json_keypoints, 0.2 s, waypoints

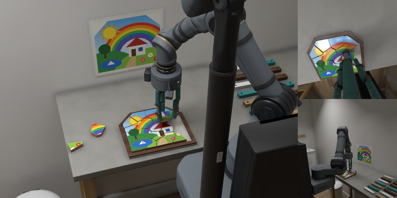R 451 126 842, 2 1 -100, 53 -85 0, 47. Base. Camera -728 488 1947, 74 -19 -64, -27 -96 -2
{"arm": {"points": [448.8, 124.7, 962.2, 433.5, 153.9, 842.1, 468.9, 97.4, 842.4]}, "base": [0.0, 0.0, 0.000]}

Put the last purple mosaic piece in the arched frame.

{"arm": {"points": [419.3, 98.0, 954.4, 400.4, 119.2, 834.3, 439.2, 77.0, 834.5]}, "base": [-0.1, 0.0, 0.000]}
